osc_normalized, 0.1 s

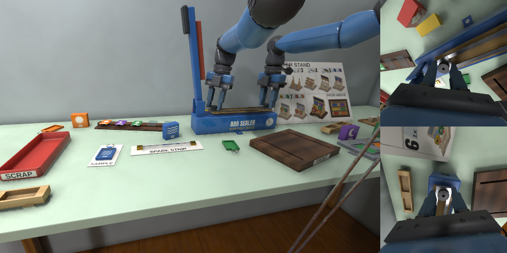R 572 -66 103, 0 0 -100, -94 -34 0, 38. L 572 170 104, -1 15 -99, -65 -75 -11, 32. Base. Camera -108 446 299, 90 -24 -37, -25 -97 3

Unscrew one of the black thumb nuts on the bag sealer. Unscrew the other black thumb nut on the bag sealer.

[0.000, 0.000, 0.000, -0.003, -0.005, 0.004, 0.20, 0.000, 0.000, 0.000, 0.000, 0.000, 0.000, 0.18, 0.000, 0.000, 0.000]
